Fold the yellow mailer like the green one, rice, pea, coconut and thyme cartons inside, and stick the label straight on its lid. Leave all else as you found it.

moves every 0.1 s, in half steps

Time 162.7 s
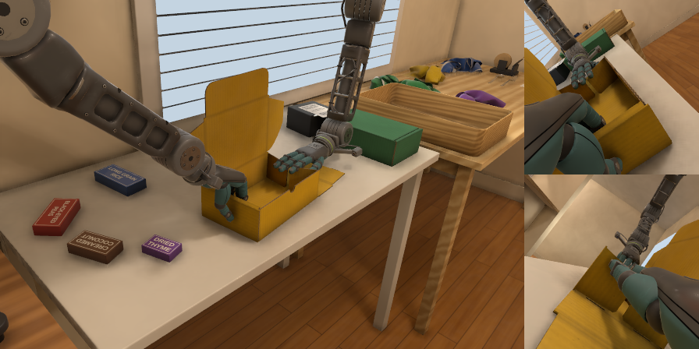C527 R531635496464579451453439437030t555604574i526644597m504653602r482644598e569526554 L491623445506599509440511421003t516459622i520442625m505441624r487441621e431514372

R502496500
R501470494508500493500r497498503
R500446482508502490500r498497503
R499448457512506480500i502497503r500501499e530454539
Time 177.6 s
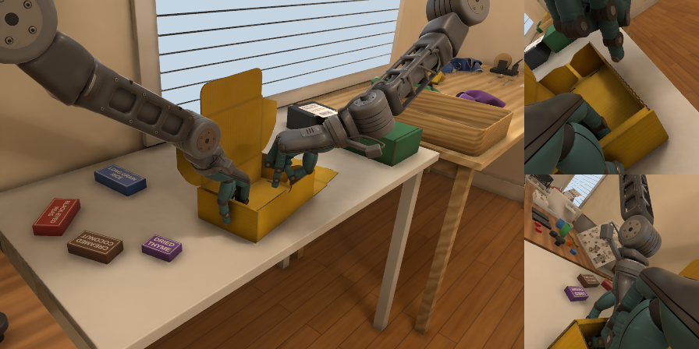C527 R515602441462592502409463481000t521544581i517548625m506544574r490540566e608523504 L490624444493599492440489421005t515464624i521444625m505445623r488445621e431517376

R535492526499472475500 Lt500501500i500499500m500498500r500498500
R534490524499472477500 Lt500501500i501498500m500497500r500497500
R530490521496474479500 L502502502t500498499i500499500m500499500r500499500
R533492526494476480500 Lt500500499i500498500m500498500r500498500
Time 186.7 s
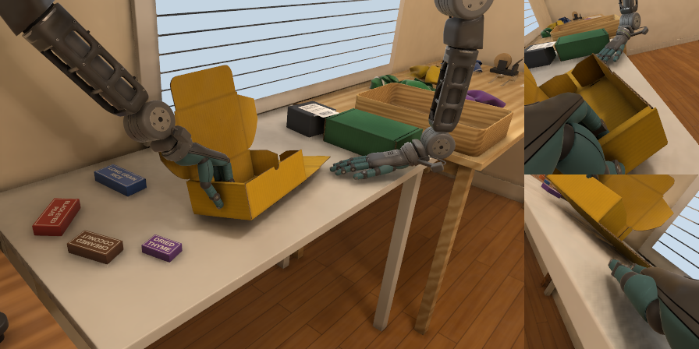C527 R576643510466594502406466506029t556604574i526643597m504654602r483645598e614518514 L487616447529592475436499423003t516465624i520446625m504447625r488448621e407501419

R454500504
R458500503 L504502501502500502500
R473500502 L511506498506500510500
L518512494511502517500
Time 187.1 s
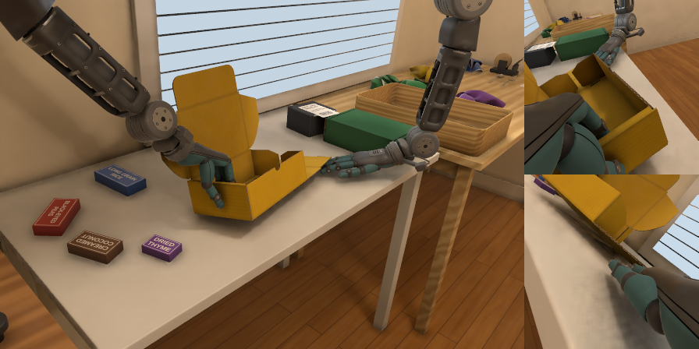C527 R568643511466594503406466506029t556604574i526643597m504654602r483645598e614518514 L487617448526594477436499423003t516465624i520446625m504447625r488448621e408503412

L515518487514502521500
L510520490515500524500
Rm500501499 L508518490515500524500
L510518490513500523500t500476490i499516492m500507496r500501500
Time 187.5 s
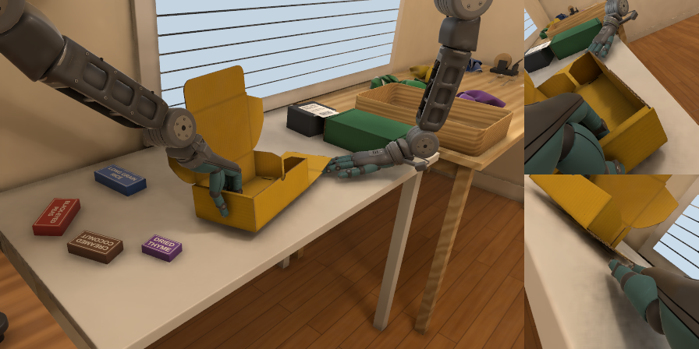C527 R568643511466594503406466506029t556604574i526643597m504654602r483645598e614518514 L489621446511598486437496423003t516465624i520446625m504447625r488448620e420513387

Rm500501498 L507512495509500514500t500491497i500506498m500503499
Rm500501498 Lt501501500i502499500m500499500r500499500
Rm500501499 L497500503502500502500t501502500i503496501m500496500r500496500
Rm500499500 Lt500504500i501495500m500494500r500494500
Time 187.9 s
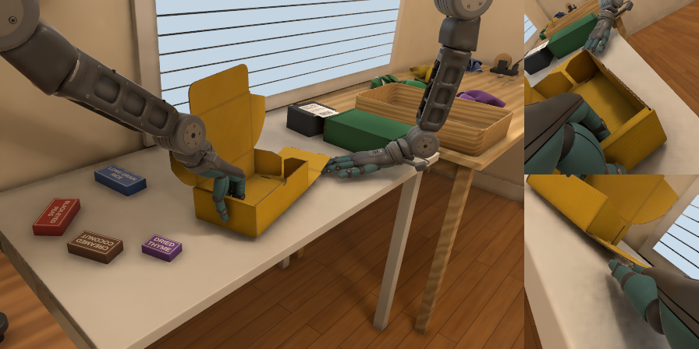C527 R568643511466594503406466506030t556604574i526643597m504655600r483645598e614518514 L490623446504599490437495422008t516468624i520445625m504446625r488447621e425515381

Lt500509500i501487500m500487500r500490500
Lt500508500r500490501
Rm500499501 Lt500503500i501493500r500490501
Rm500500501 Lt500499500
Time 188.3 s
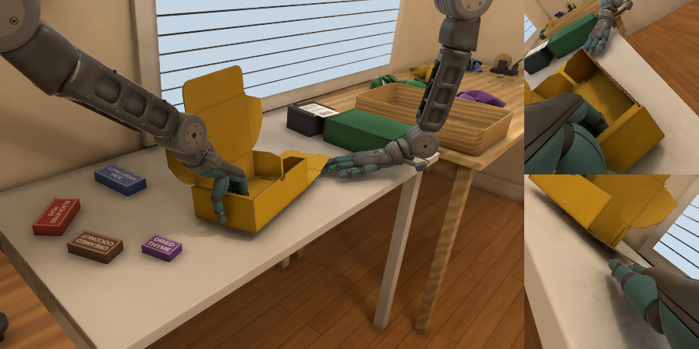C527 R568643511466594503406466506029t556604574i526643597m504652602r483645598e614518514 L490623445504599490437495422028t515476624i521433625m504433625r488435621e425515381

hold
Rm500501499 L500494500t500505500i500494500m500493500r500493500
Rm500501499 L500466500t500518500i500482500m500482500r500487501
L500436500t500524500i500476500m500479501r500480501
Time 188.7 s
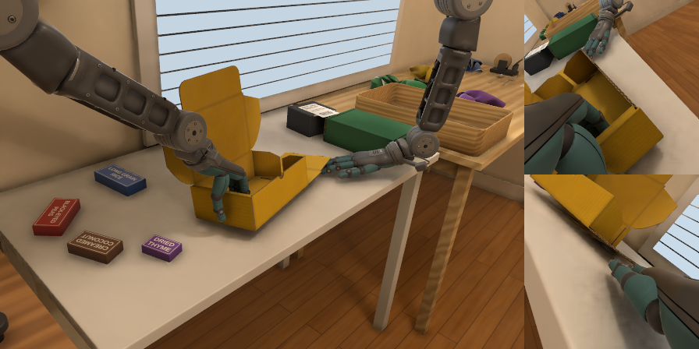C527 R568643511466594503406466506029t556604574i526643597m504653602r483645598e614518514 L490620445504599490437495422041t515481624i521425625m504425625r487426622e424514380

L502420500m500482500r500484500
L507424508502500498500i500491500m500490500r500487499
L522448531513494495500
L537474555524488491500
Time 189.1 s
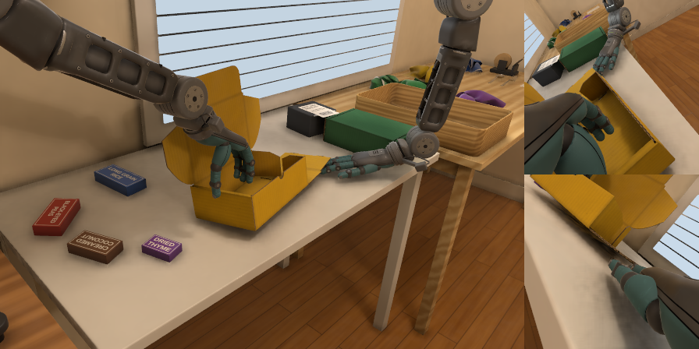C527 R568643511466594503406466506029t556604574i526643597m504653602r483645598e614518514 L491605448505600494439499421077t515499624i521407625m504407625r487408622e423508375

L549490568531484490500
L550494572533484491500
L551498575531486490500
L551502577529488490500
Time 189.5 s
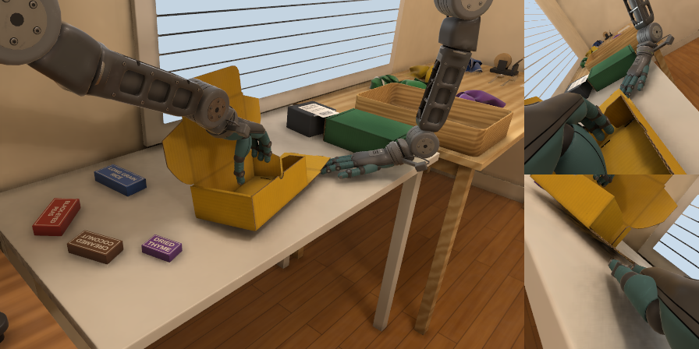C527 R568643511466594503406466506029t556604574i526643597m504653602r483645598e614518514 L502604464512598517448521417078t515499624i521407625m504407625r487407622e435518372

L552512581523492491500
L554522583518496492500
L552526589516500493500
L551528585513500495500
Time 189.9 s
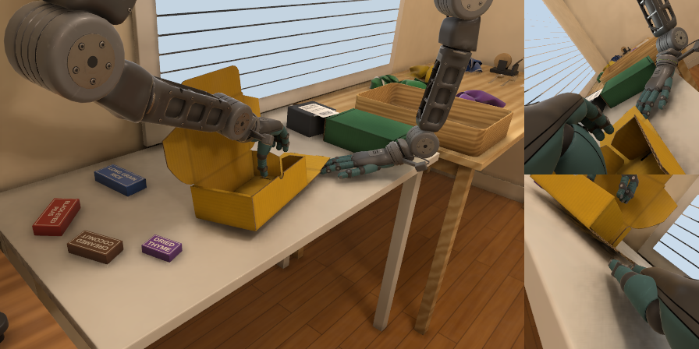C527 R568643511466594503406466506029t556604574i526643597m504653602r483645598e614518514 L514607482517593531453536419078t515499624i521407625m504407625r487407622e448530380

L545534575511500494500
L538542561509500496500
L521554537505500497500
L506560511
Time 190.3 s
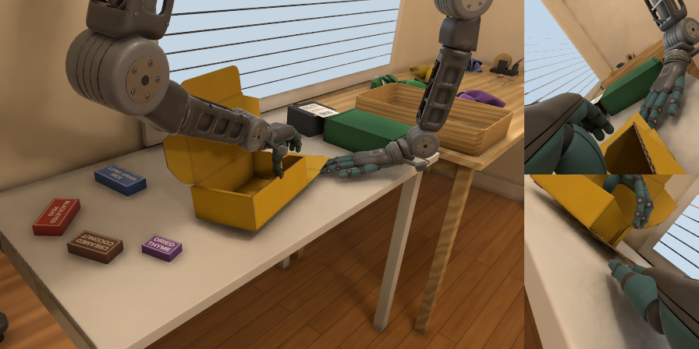C527 R568643511466594503406466506029t556604574i526643597m504653602r483645598e614518514 L522616496521591537455542422078t515499624i521407625m504407625r487406622e458537392

L487546483
L477526462
L468514450
L468510450t499501500
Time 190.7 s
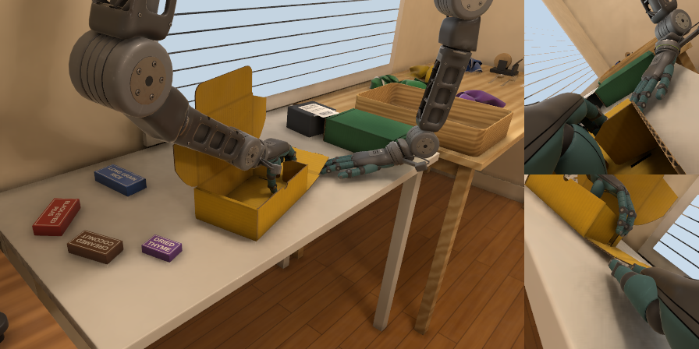C527 R568643511466594503406466506029t556604574i526643597m504653602r483645598e614518514 L518623489521591537455542422077t515499624i521407625m504407625r487406622e458537390

L474514462
R500498500 L483518474t499502500
L491516486
Lt499508500
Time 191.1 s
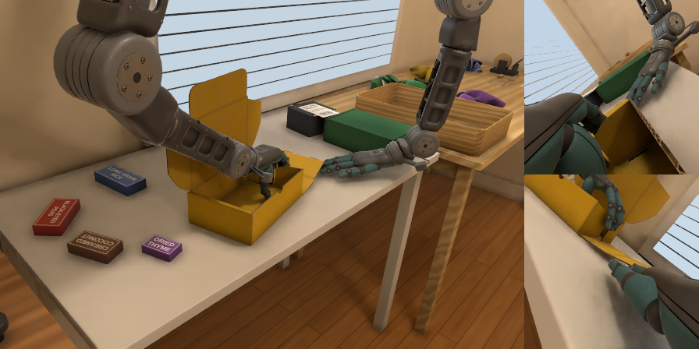C527 R568642511466594503406466506029t556604574i526643597m504653602r483645598e614518514 L514624484521590537455543422070t515492625i521407625m504407625r487406622e456535386

Lt499511499
Lt499513499
Lt499515499
Rm500501499 Lt499516498
R498500498 L497514493t499517498
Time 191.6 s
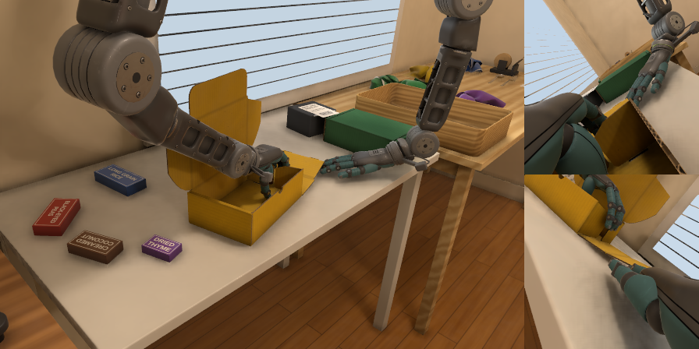C527 R568643511466594503406466506029t556604574i526643597m504653602r483645598e614518514 L514624484521591537455542421071t515493625i521407625m504407625r487406622e456535386

Lt499518497
Lt499519497
Lt499521496
Lt499521496
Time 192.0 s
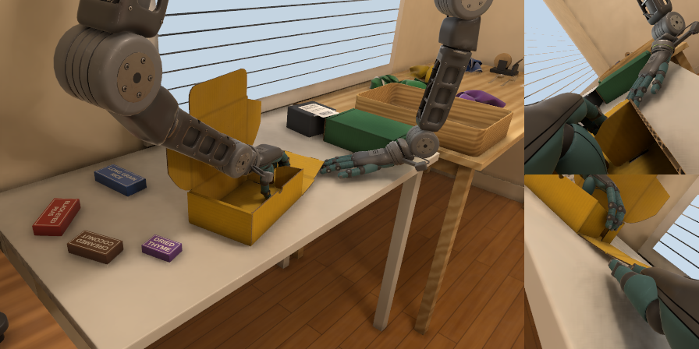C527 R568643511466594503406466506029t556604574i526643597m505654602r483645598e614518514 L514624484521590537455543422073t515495625i521407625m504407625r487406622e456535386

Lt500522496
R498500498 Lt500522496
Lt500522495
R484486499500496502500 Lt500523495
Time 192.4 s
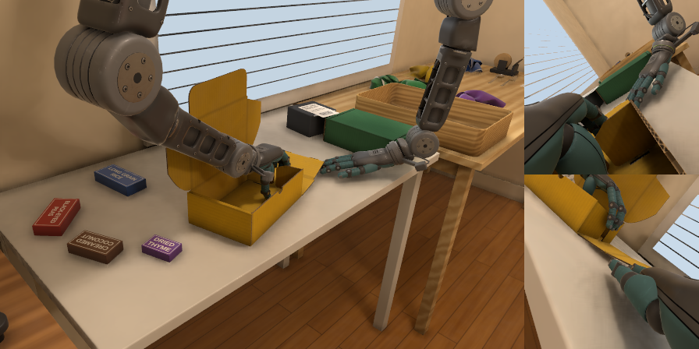C527 R568642511466594503406466506029t556604574i526643597m505653602r483645598e614518514 L515624485521590537455543422075t515497625i521407625m504407625r487406622e456535386

R461462502500486502500
R452442506500474500500 Lt500521495
R459436512500466500500 Lt500513497
R467438509498464500500 Lt501500500i500503500m500501500
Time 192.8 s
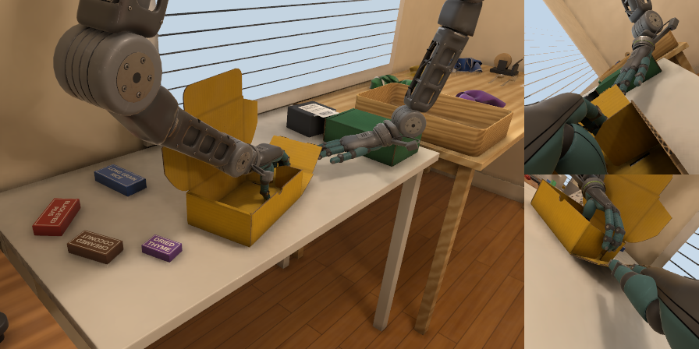C527 R559631513466594496407466488029t556604574i526642598m504654601r483645598e619510524 L514624484521591537455542421076t515498624i521407625m504407625r487406622e456535386

R470442506498464500500i501502498m500500501 Lt501492501i500506501m500503500
R465446501500464502500 Lt500504500i500499500m500499500
R460450497500464502500 Lt500509499
R455456492498464502500i501502498m500500499 Lt500512499i500496499m500498500
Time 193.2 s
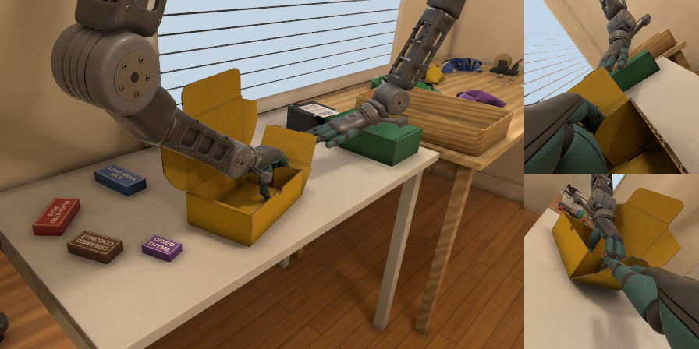C527 R552620512469594487413466464029t556604574i527643598m504654602r483645598e619501540 L514624483520591536455542421072t515493625i521407626m504407625r487406622e456535386

R452460487498464500500i500502497m500499500 Lt500512499i500499500
R450466483500466500500 Lt500512499
R448474483500466502500 Lt501513499
R445482480498464502500 Lt501514498
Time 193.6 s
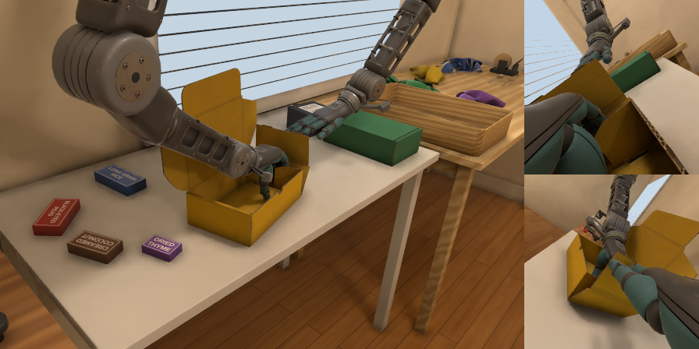C527 R541614509472594480425466443029t556604574i526644596m504651603r483645598e612499553 L514624484521591537455542422073t515495625i521408626m504407625r487406622e456535386

R443486479498464502500i501502498m500500501 Lt501514498
R445494480498464502500i500500501m501501500 Lt501515498
R447504480493466505500i500499502m501502498 Lt500515498
R447510482490466506500 Lt501516498
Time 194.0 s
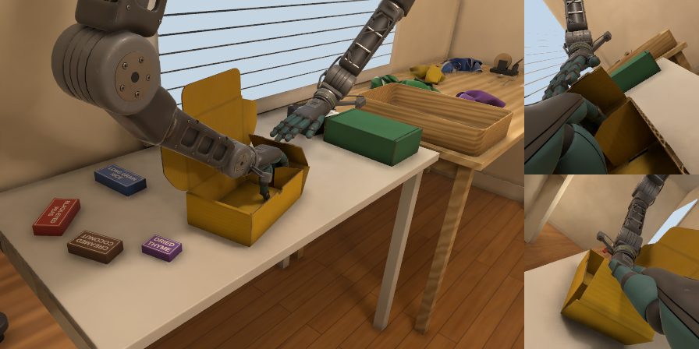C527 R531613505476592470443462427028t556604574i527644596m505650605r483645598e600504561 L514624483521591537455542421070t515493625i521407626m504411626r487406622e456535386

R445514478490466506500i500499501m500502497 Lt501519497
R459512489495472503500m500503496 Lm500493499
R491506512m500501499 Lt501519496m500497499
R513500527500496500500 Lt500518496m500499500
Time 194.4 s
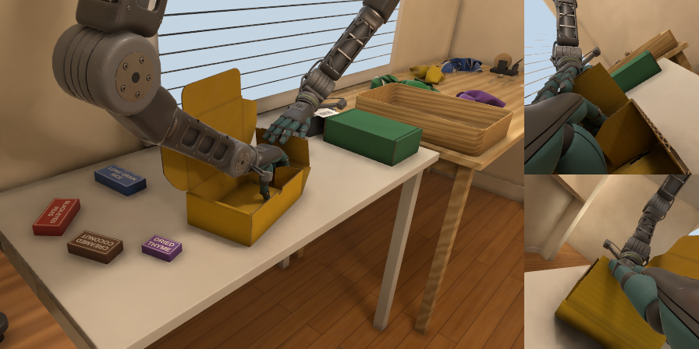C527 R525614505479591463456458421030t556604574i527644597m505654601r483645598e590509564 L514624484521591537455542422077t515498625i521406626m504406625r487406622e456535386

R518498529500500500500 Lm500501500
R516500528m500499501 L494496489t500501500i500504500m500505501r500505500
R516500528t499500500 L492458482t500498500m500505500
R516498530 L485436474498496502500i500504500m500505500r500505500
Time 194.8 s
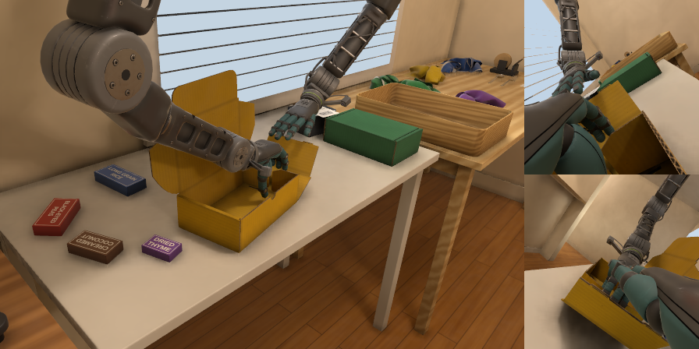C527 R529614511479591463456458421029t555604574i527644597m505653602r483645598e592507565 L513618482520591536455541421074t515499624i521410626m504410625r487411622e454534384

R518498532 L476450462489488506500t500495500i500504500m500505500r500505500
R518498532 L466474448482484508500t500495500i500504500m500505500r500505500
R518500529 L462486441482482508500t500495500i500504500m500505500r500505500
R518500532 L460496446484484509500t500495500i500504500m500505500r500505500
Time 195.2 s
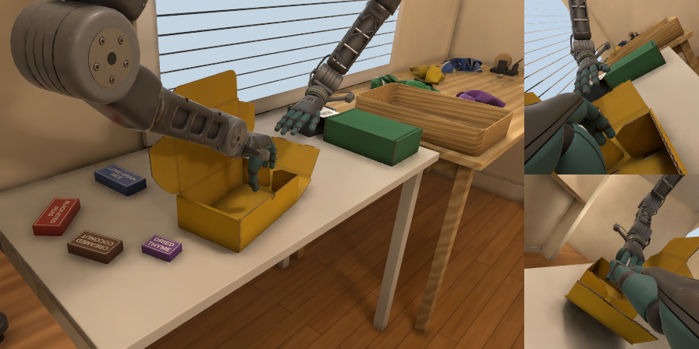C527 R533614518479591463456458421029t555604574i527644597m505653602r483645598e594504566 L505613470511596526462529412062t515493624i521415626m504416625r487417622e454526370

R518500532498500500500 L472510457486488507500t500495500i500504500m500505500r500505500
R518498532498500502500 L480524469489492506500t500495500i500504500m500505500r500505500
R518500532 L485534476491494504500t500495500i500505500m500505500r500505500
R518500530 L488536481493496503500t500495500i500505500m500505500r500505500
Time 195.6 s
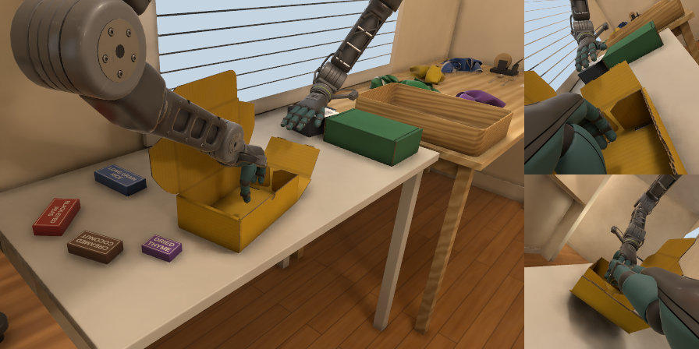C527 R536613525479590462456457421029t555604574i527644597m505653602r483645598e595502567 L501618463506598519467520408050t515487624i521420626m504423625r488423622e458524364

R518500530498500502500 L490536481495496503500t500496500i500505500m500505500r500505500
R518498532 L491536486496498501500t500496500i500506500m500505500r500505500
R518500530 L496536491t500496500i500506500m500505500r500505500
R518500532 L495534497t500496500i500506500m500505500r500505500
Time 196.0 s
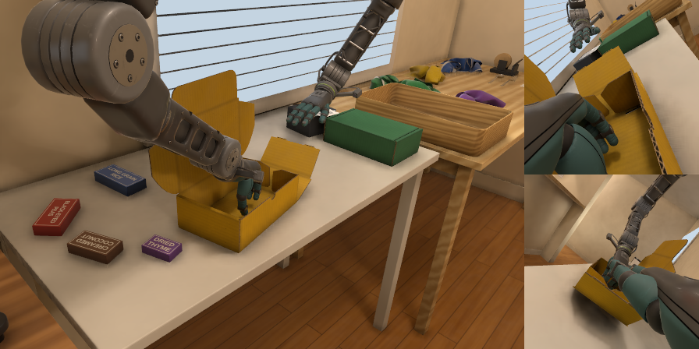C527 R540613531478589461456455422029t555604574i527644597m505653602r483645598e595501567 L499626461506598517468518407039t515482624i521428626m504429625r488429622e459525366

R518500530498500500500 L497536497t500496500i500506500m500505500r500505500
R513500523 L498528498t500496500i500506500m500505500r500505500
R507500514 L498524498500498502500i500506500m500505500r500505500
Lt500497501i500506500m500505500r500505500
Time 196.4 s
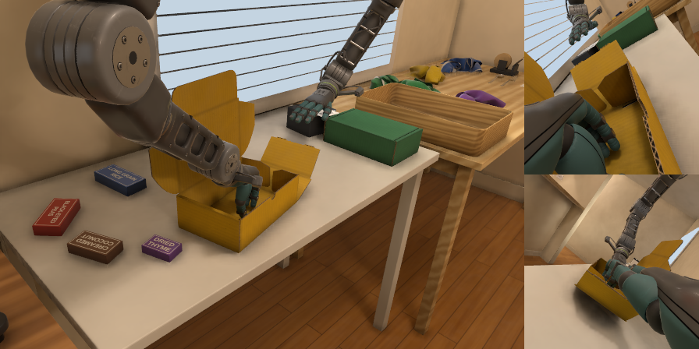C527 R542613535478589460456455422029t555604574i527644597m505653602r483645598e595501567 L498628460505599515468516407028t515478623i521435626m504435626r488436622e460526367

Lt499498501i500506500m500505500r500505500
Li500506500m500506500r500505500
Lt500497501i500506500m500506500r500505500
Li500507500m500506500r500505500
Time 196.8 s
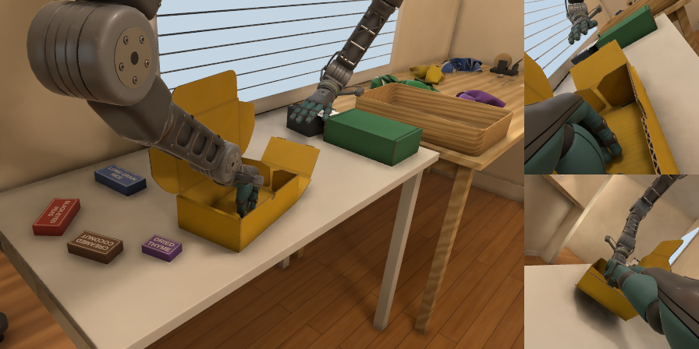C527 R542613535478589460456455422029t555604574i527644597m505653602r483645598e595501567 L499628460505599515468516406019t515477624i521443626m504443626r488442622e461526366

R505498507 Lt500496501i500507500m500506500r500505500
Lt500495501i500506500m500506500r500505500
Lr500505500
R503498505 Lt500493500
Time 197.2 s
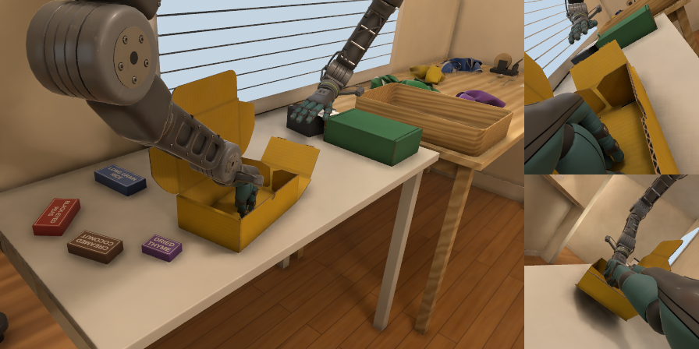C527 R542613535478589460456455422029t555604574i527644597m505653602r483645598e595500567 L499628459505599515468515406011t515476625i521450625m504449626r487448622e460526366

Lt500492500
Lt500491500
Rt505497502i500498503
Rt520478513i498489511m500493507r500497503 Lt501489499
Rt521449532i496479519m499481516r501490510 Lt501488499
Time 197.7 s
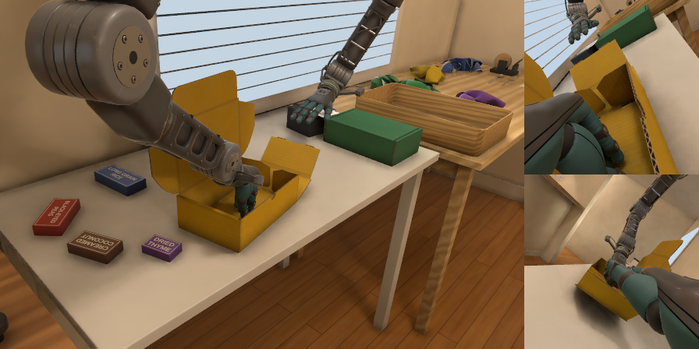C527 R543613535478589460456455422032t562598578i526640601m505651604r483644598e595500567 L498628459505599514468515406008t514474625i521451625m504449626r488449622e460526366

Rt496423544i495472521m499466520r503480516
Rt451411537i496474516m500465515r504475516 Lt501488499
Rt445437520i498482509r503475513 Lt501487498
Rt458462502m500487502r502483507 Lt501486498
